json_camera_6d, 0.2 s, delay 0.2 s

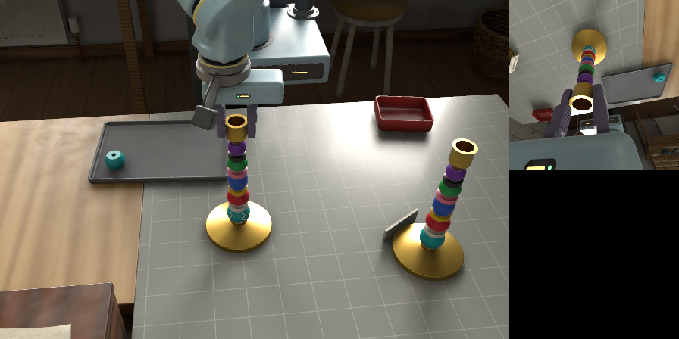R -40 -58 727, -1 74 67, -100 1 -2, 30. Camera 656, 0 -74 -67
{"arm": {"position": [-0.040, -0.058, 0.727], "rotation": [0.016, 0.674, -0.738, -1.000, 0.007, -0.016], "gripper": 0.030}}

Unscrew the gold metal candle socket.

{"arm": {"position": [-0.035, -0.051, 0.719], "rotation": [0.760, 0.438, -0.479, -0.649, 0.512, -0.562], "gripper": 0.000}}
